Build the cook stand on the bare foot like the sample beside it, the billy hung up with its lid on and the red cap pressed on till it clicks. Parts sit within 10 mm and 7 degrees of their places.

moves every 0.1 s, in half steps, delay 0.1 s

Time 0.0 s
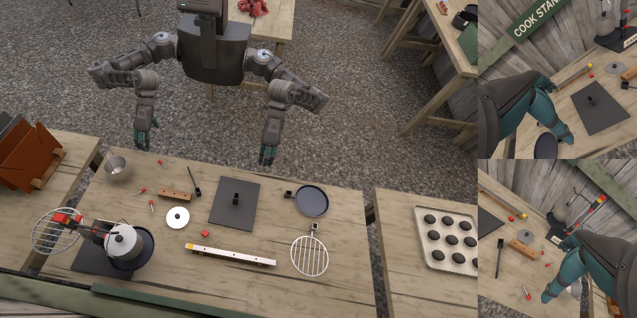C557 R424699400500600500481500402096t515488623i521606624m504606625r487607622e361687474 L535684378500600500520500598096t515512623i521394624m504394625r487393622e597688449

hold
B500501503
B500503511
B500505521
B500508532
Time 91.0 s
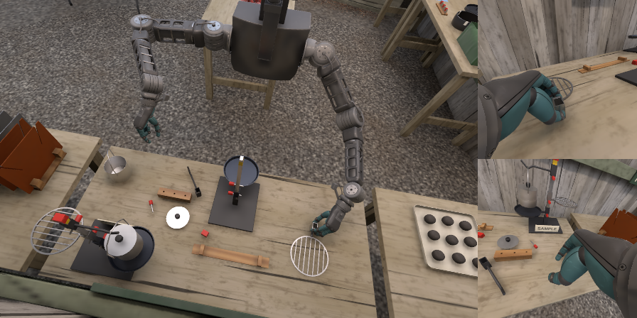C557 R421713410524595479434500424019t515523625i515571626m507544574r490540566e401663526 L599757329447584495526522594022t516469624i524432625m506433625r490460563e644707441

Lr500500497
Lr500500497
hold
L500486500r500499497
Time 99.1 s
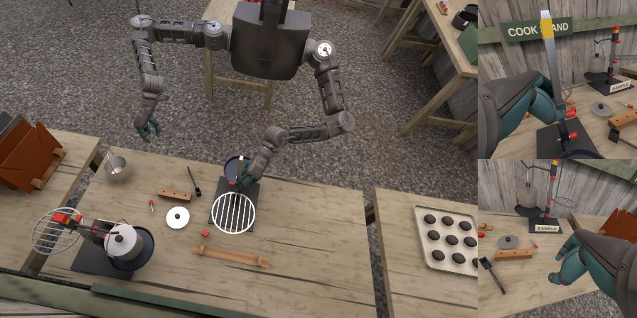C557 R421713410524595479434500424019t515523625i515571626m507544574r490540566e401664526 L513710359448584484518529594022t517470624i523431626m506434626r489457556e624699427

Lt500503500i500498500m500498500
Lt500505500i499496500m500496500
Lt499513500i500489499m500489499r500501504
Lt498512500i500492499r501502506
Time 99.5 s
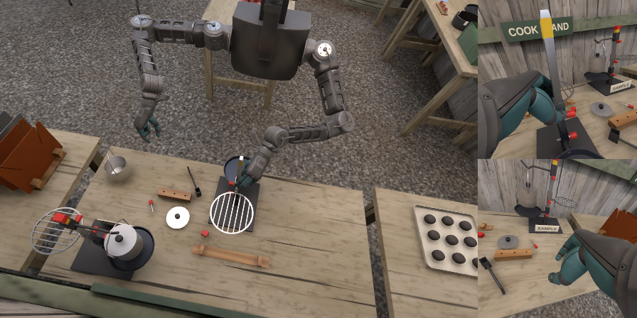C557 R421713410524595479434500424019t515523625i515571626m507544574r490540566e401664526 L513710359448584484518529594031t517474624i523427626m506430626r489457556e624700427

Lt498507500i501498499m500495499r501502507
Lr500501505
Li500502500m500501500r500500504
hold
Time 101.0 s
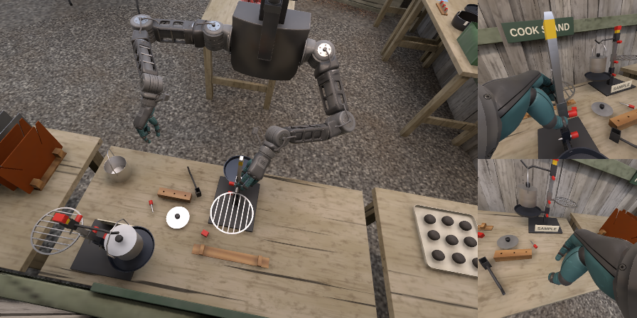C557 R420713410524595479434500424019t515523625i515571626m507544574r490540566e401664526 L517709358448584484518529594046t515484624i523423625m506423625r490460566e628699427

L549480489
L540484490
L528488492
L516492495e514486501
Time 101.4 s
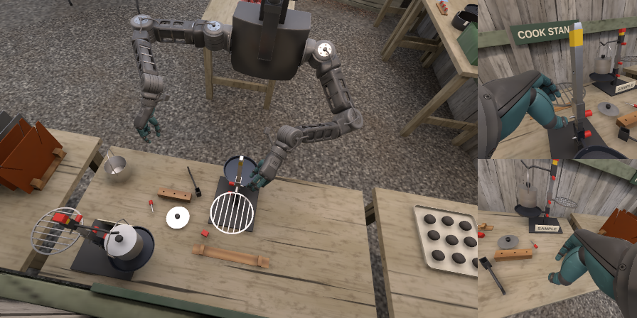C557 R421713410524595479434500424019t515523625i515571626m507544574r490540566e401664526 L526705356447584484518530594046t515484624i523423625m506423625r490460566e634697429

Le506490499
L502500499
hold
hold
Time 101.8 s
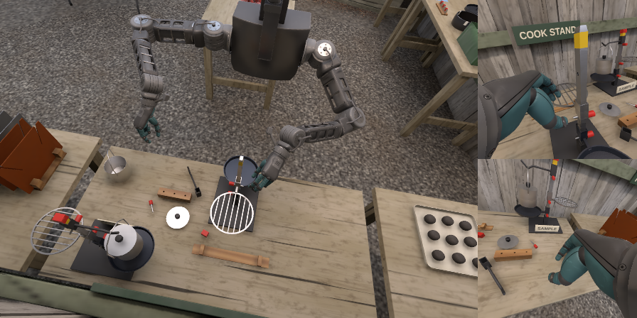C557 R421713410524595479434500424019t515523625i515571626m507544574r490540566e401663526 L527705356447584484518530594046t515484624i523423625m506423625r490460566e635695429

hold
R499510475501506502500
R498524450504514502500
R496534428507518503500
R494538413508522505500
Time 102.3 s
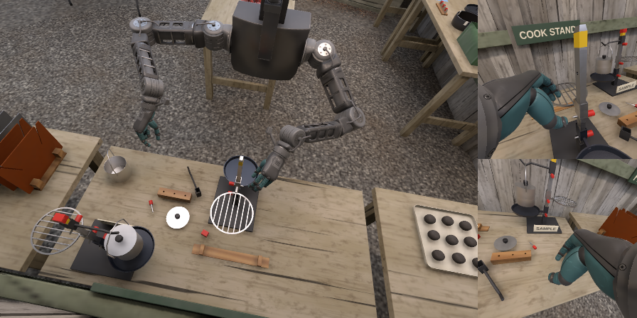C557 R420716402522595479430500429019t515523625i515571626m507544574r490540566e401666515 L527705356448584484518530594046t515484624i523423625m506423625r490460566e635695429

R496542407507524508500
R495542405507526508500
R495544405507526508500
R495544405507524508500
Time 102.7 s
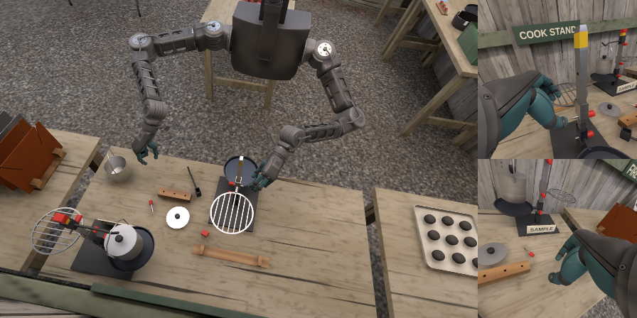C557 R419725382514597482418501443019t515523625i515571626m507544574r490540566e408672490 L527705356448584484518530594046t515484624i523423625m506423625r490460566e635695429

R496544407506524506500e560514390
R495548410506524506500e571514392
R495556421506520506500e576524405
R496566439505516504500
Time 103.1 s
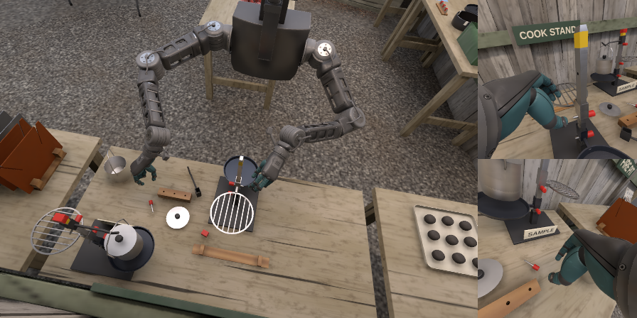C557 R417735363508599485409501458019t515523625i515571626m507544574r490540566e422676467 L527705356448584484518530594046t515484624i523423625m506423625r490460566e635695429

R498572462502510503500
R499574479499506503500
R498562492
R498544497
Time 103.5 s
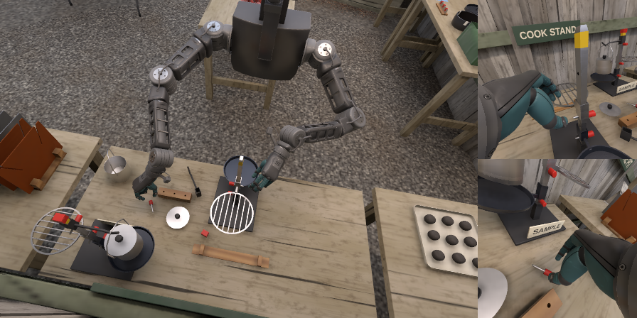C557 R417751355506599487407500464019t515523625i515571626m507544574r490540566e433682459 L527705356448584484518530594046t515484624i523423625m506423625r490460566e635695429

R499522498
hold
hold
R498500501
R500504500
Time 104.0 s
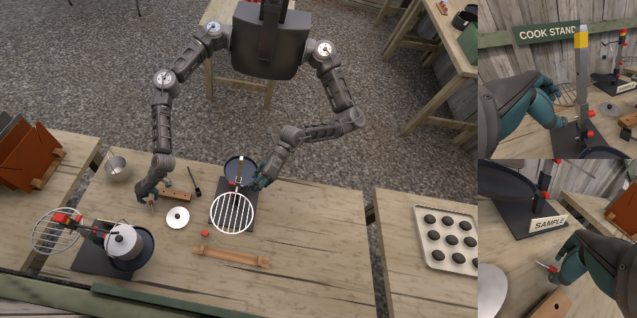C557 R417755355505599486407500464019t515523625i515571626m507544574r490540566e434684459 L527705356448584484518530594046t515484624i523423625m506423625r490460566e635695429

R500510500503500501500
R501512502
R503512501
R500512500
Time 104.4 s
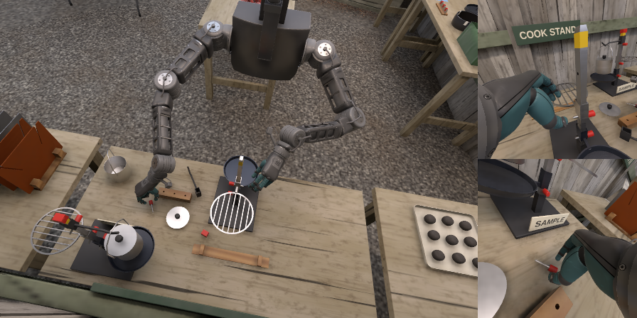C557 R417757355505599487407500464019t515523625i515571626m507544574r490540566e435685458 L527705356448584484518530594046t515484624i523423625m506423625r490460566e635695429

R500512500
R500510500
R501510502
R501512502
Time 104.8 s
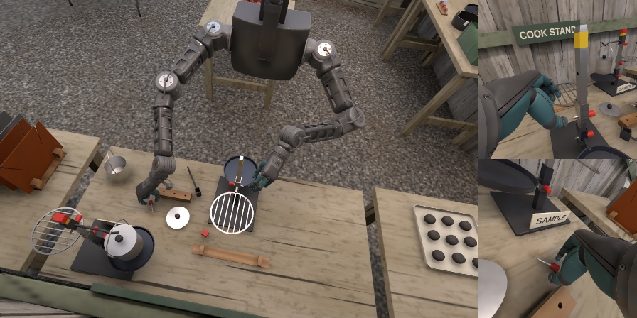C557 R417759355505599487407500464019t515523625i515571626m507544574r490540566e436686458 L527705356448584484518530594046t515484624i523423625m506423625r490460566e635695429

R500512500
R500510500
R500510500
R500508500
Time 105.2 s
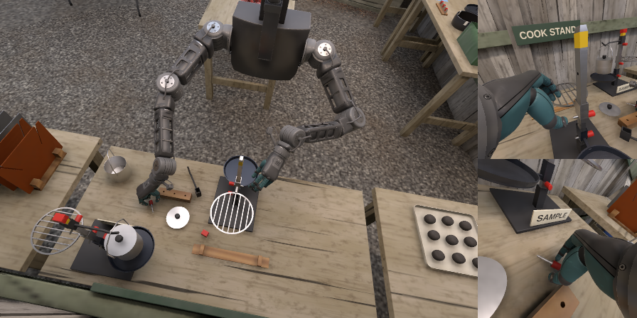C557 R417762355505599487407500464019t515523625i515570626m507544574r490540566e437687458 L527705356448584484518530594046t515484624i523423625m506423625r490460566e635695429

R500500500
R501500502t501501500i500500499
hold
hold
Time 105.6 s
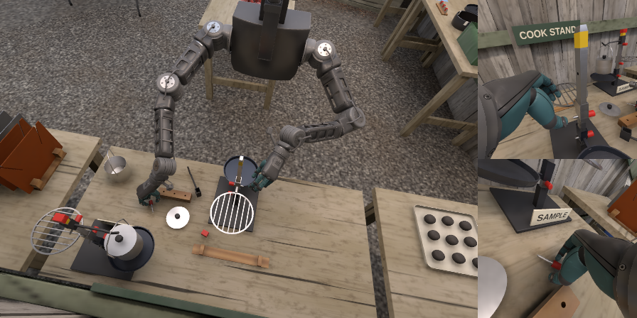C557 R417762355505599487407500464019t515523625i515570625m507544574r490540566e437687458 L527705356448584484518530594046t515484624i523423625m506423625r490460566e635695429

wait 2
Rt500506500i500497501
hold
Rt500506500i500495500
Rt500505500i500493500
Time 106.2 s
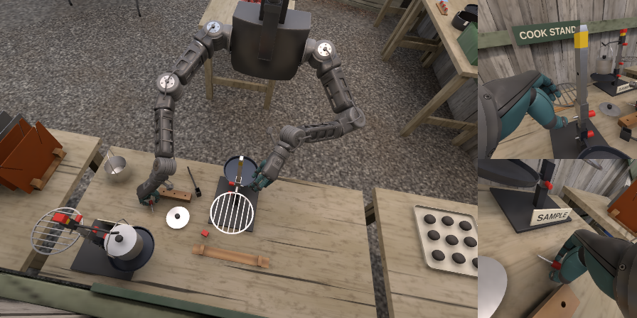C557 R417762355505599487407500464012t515528625i515567626m507544574r490540566e437687458 L527705356448584484518530594046t515484624i523423625m506423625r490460566e635695429

Rt500505500i500494500
Rt500505500i501494500
Rt500505500i501493500
Rt500502499i500497499
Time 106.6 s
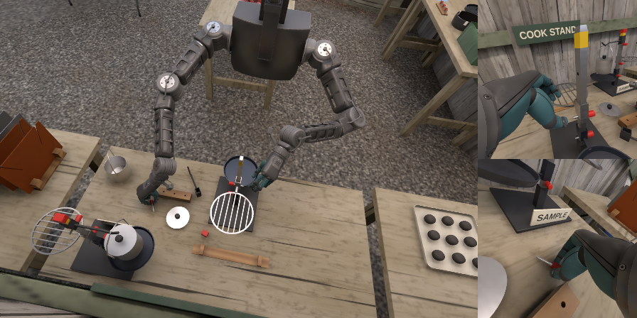C557 R417762355505599487407500464005t515533625i516561626m507544574r490540566e437687458 L527705356448584484518530594046t515484624i523423625m506423625r490460566e635695429

Rt501506498i501494498m500500499
Rt501510496i502490496m500500497r500500497
Rt501513496i502488496
Rm500500497r500500497
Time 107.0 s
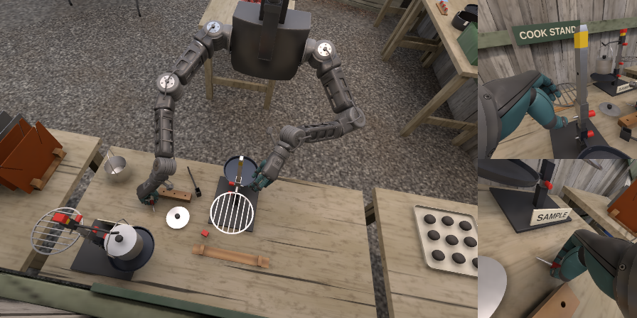C557 R417762355505599487407500464003t515533624i516559626m507544572r490540563e437687458 L527705356448584484518530594046t515484624i523423625m506423625r490460566e635695429

Rm500500497r500500497
Rm500500497
Rm500500497r500500497
R502492499500498500500
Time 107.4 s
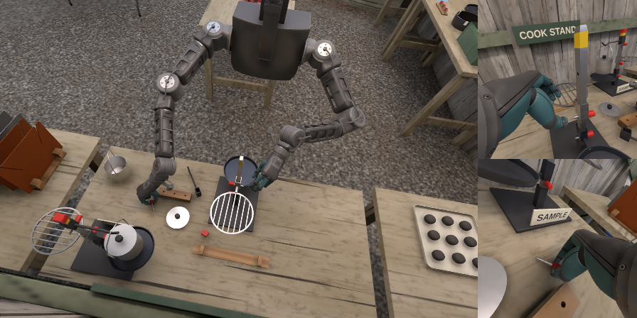C557 R417762355505599487407500464003t515533624i516559626m507544568r490540560e437687458 L527705356448584484518530594046t515484624i523423625m506423625r490460566e635695429

R504466500m500500497r500501497
R510440501500496500500
R525424503500488500500m500500497r500501498
R545420506500478500500
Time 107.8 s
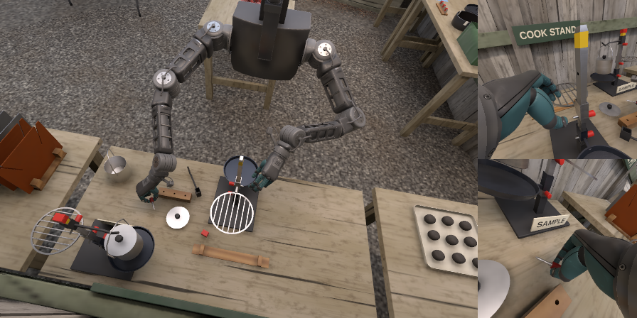C557 R420751355505599487408500460003t515533624i516559626m507544565r490542557e431682460 L527705356447584484518530594046t515484624i523423625m506423625r490460566e635695429

R563420509502472499500
R573422510502470499500m500501499r500501499
R577422508500468500500
R577424508500466500500
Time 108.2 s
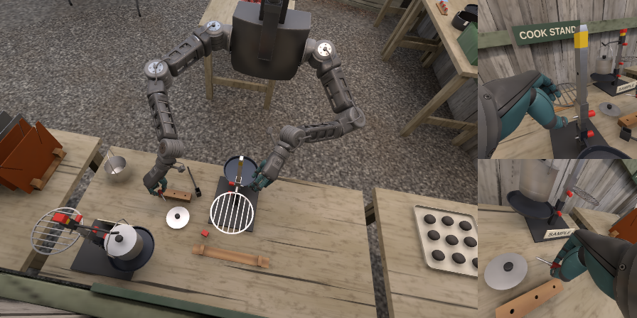C557 R435733357507599489420499440004t515533624i516559626m507545563r490543556e425674464 L527705356447584484518530594046t515484624i523423625m506423625r490460566e635695429

R575424509502466499500
R577424508501466497500
R577422508501468497500
R575422509500468500500
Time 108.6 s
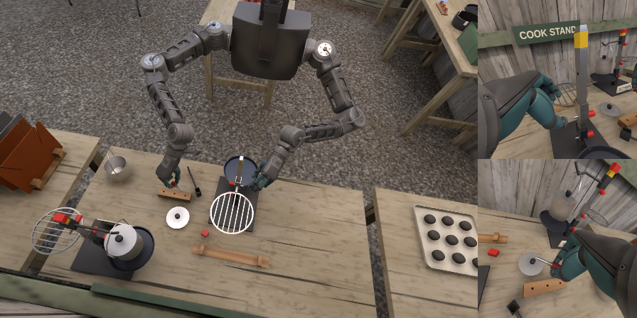C557 R452716359511599491437500422004t515533624i516559626m507545563r490543556e423668465 L527705356447584484518530594046t515484624i523423625m506423625r490460566e635695429

R577422508500466500500
R577424508502466499500
R577424508502468499500
R577424508499468498500
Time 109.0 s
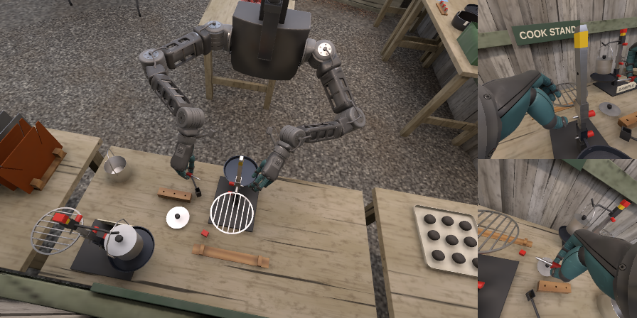C557 R469700361512599494458500409004t515533624i516559626m507545563r490543556e425662463 L527705356448584484518530594046t515484624i523423625m506423625r490460566e635695429

R577424508499468498500
R577434508500470500500
R578456502500478500500t502512496
R574482495502486499500
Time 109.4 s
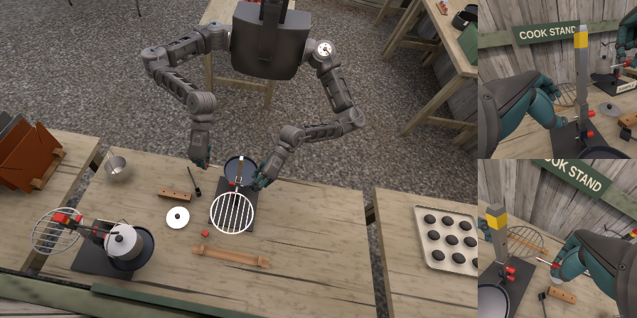C557 R486686363513599496478499402004t515534624i516559626m507545563r490543556e430657459 L527705356447584484518530594046t515484624i523423625m506423625r490460566e635695429

R559500493
R540510492500498500500
R519510496
hold
